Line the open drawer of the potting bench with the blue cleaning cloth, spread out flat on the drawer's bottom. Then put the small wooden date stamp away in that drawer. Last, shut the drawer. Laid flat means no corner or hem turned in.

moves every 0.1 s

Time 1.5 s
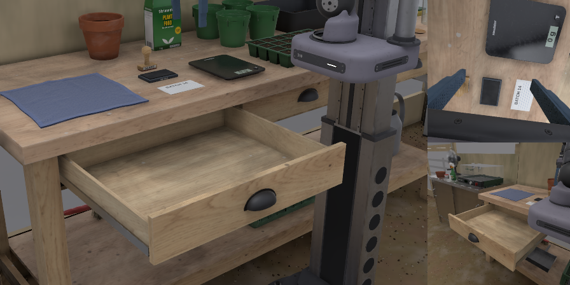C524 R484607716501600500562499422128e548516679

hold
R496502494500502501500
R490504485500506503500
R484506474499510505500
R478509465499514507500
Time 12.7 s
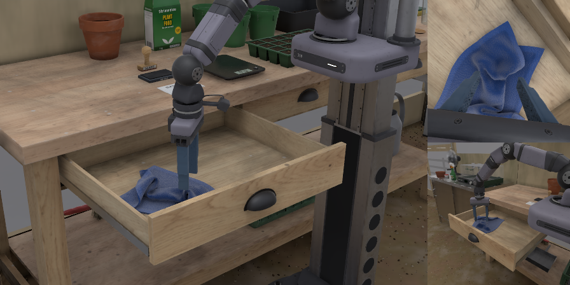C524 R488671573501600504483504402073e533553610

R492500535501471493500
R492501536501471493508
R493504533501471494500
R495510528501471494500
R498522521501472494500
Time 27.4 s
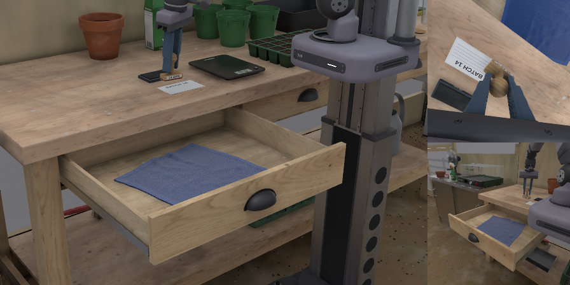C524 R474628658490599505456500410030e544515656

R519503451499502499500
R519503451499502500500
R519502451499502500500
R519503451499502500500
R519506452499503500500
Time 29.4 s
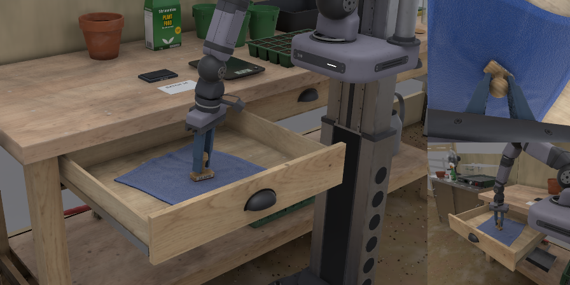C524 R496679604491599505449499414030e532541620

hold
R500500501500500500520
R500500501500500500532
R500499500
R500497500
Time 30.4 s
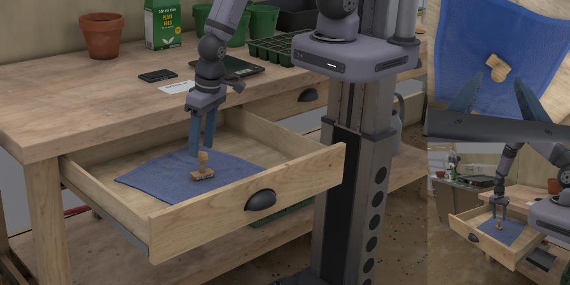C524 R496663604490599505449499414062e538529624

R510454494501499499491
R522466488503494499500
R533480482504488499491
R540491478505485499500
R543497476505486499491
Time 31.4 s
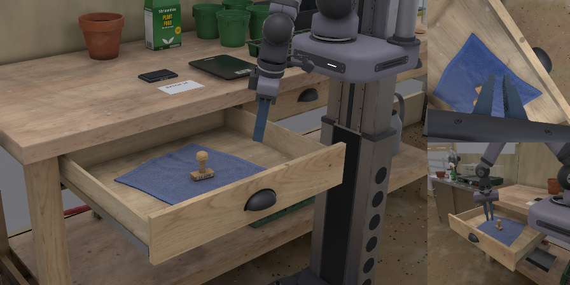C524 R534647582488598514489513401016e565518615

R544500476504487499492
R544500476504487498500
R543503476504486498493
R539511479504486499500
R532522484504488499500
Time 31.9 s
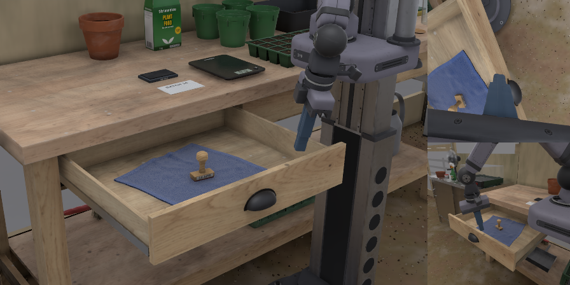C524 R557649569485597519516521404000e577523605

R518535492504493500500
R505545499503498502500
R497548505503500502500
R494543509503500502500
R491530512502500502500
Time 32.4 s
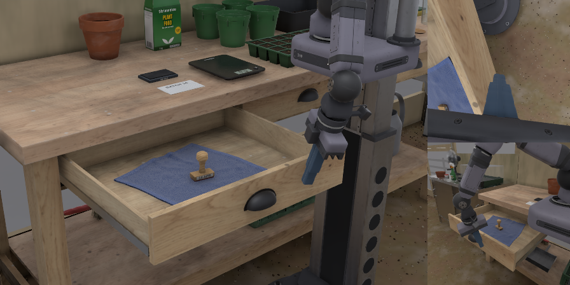C524 R560672570481595526521529407000e579540592

R489517513502500502500
R493507509
hold
hold
hold
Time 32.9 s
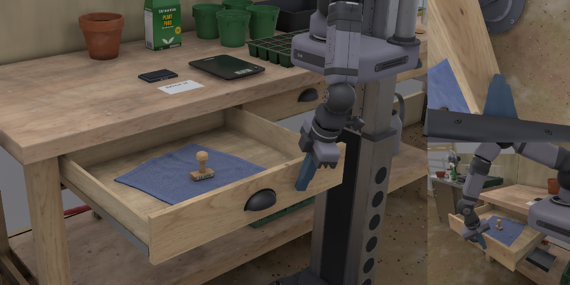C524 R558677573479594527520531407000e577543591

R493500507500500501500
R486500515501500502500
R480500524504500504500
R471501535508500506500
R465501542510501507500
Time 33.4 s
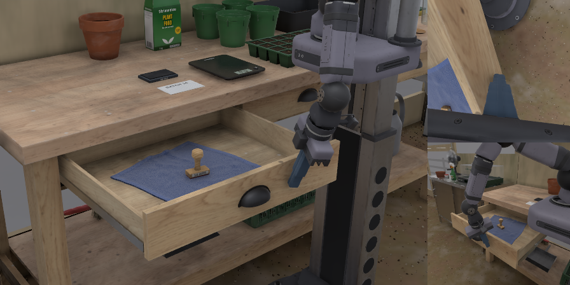C524 R552677580476592530519534408000e575542592

R463501546511500508500
R462502547512500509500
R462502548512500509500
R462502548512500508500
R462502548511500508500
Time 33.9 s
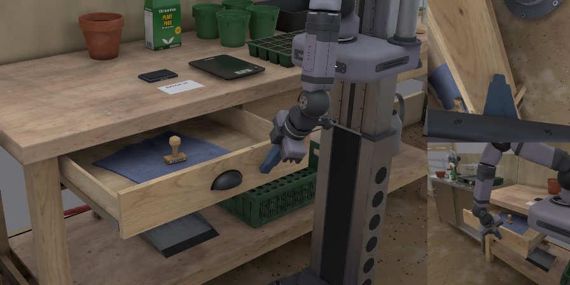C524 R535677601464582545513552415000e567546591

R463502548511500508500
R463502547511500508500
R463502547511501508500
R464501547511501508500
R464501547511500507500
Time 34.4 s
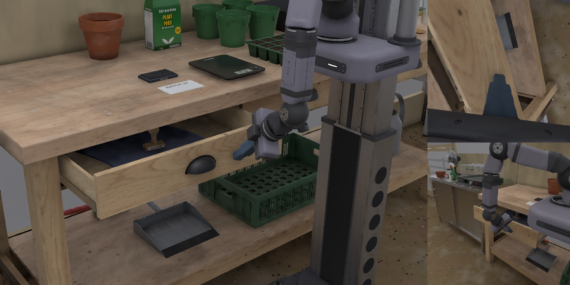C524 R518678622454567558504567426000e556554592

R465501547511500507500
R466501546510501507500
R467500544509501507500
R469500542508501505500
R471500540506501504500
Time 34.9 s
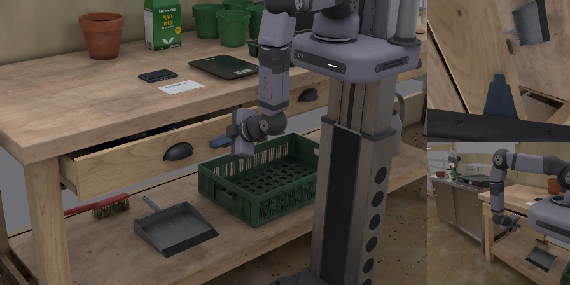C524 R502678643447552567496577437000e542565598

R472500539505501503500
R474500538505501503500
R477500533504501503500
R482500527504502503500
R489499519
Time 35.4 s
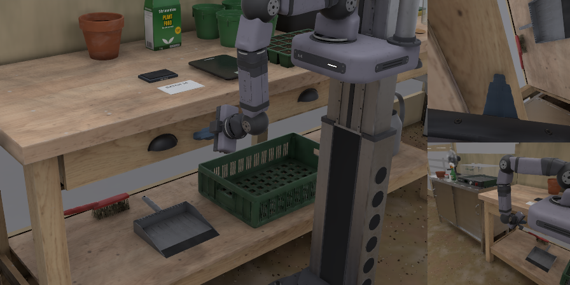C524 R490678657444545570492581442000e530570608

hold
hold
hold
R497499509
R496499510
R495499512
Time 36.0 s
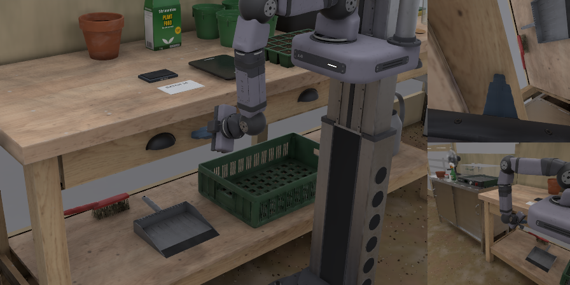C524 R489678658444544570492581442000e529570609

R494499513
R494499513
R494499512
R495499512
R495499512
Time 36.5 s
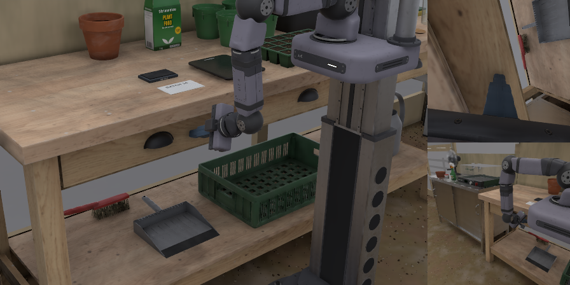C524 R488678661444544570492581442000e528570611

R494499513
R493499514
R500500502500500500500
R500500502500501500500
hold
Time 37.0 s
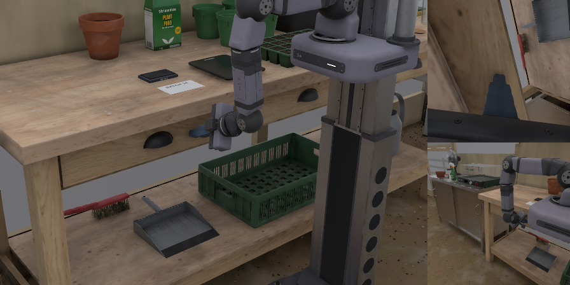C524 R488678661444545569493581442000e528570611

R500500503
hold
hold
R509498494500502500500
R518496483500502499500
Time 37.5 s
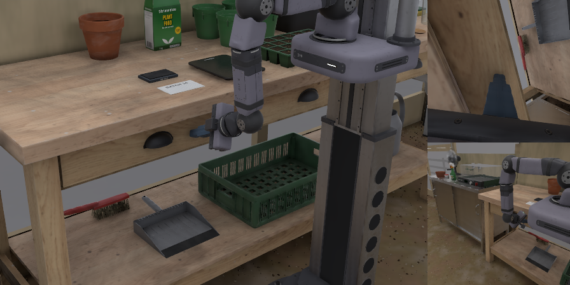C524 R489678660445545570492581442000e529570610

R526494469498501498500
R531491463496501497537
R532486461493501494500
R531482461490501492540
R529479462489501491540
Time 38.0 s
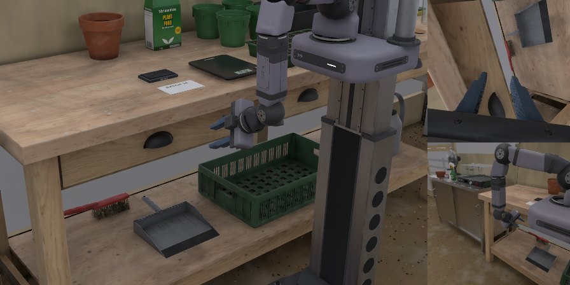C524 R505672641449556566498575434046e544556599

R527478464489500490540
R522481472490500492525
R515486481493501494500
R508493489
R502498496499500499500
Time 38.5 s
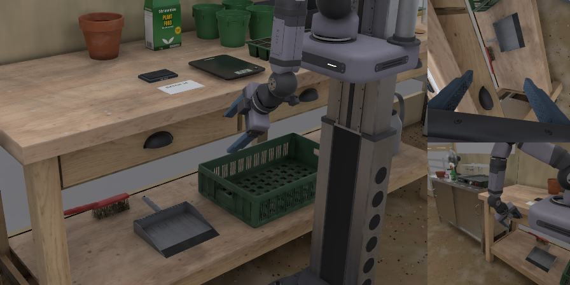C524 R515663627457571556506564424100e554538601

hold
hold
hold
R500500500
hold
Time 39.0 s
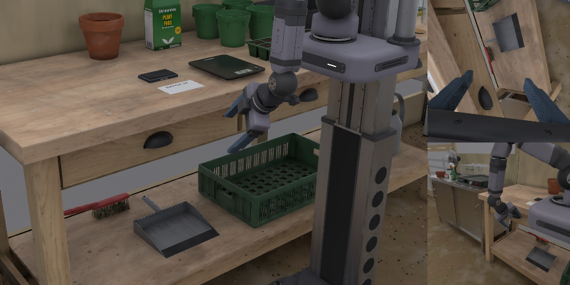C524 R515663627457571556506564423100e554538602

hold
hold
hold
hold
hold
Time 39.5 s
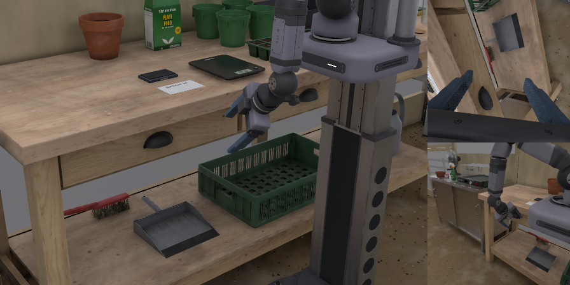C524 R515663627457571556506564424100e554538602

done
